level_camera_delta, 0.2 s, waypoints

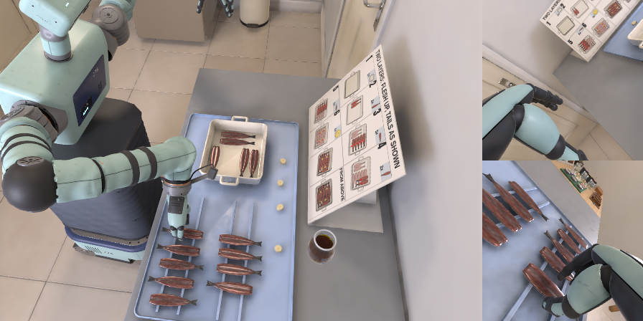R -146 796 367, 1 100 0, -16 0 -99, 17, tips 13 18 105, 13 60 105, 6 37 62. L -87 602 1015, 0 100 0, -98 0 20, 81, tips 13 10 103, 18 -89 104, 3 -90 105. Base. Camera 827, 0 81 59, 100 0 0

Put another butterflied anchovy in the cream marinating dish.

R500512499500500500499t500500500i500500500m500500500 L500500500 B500500500
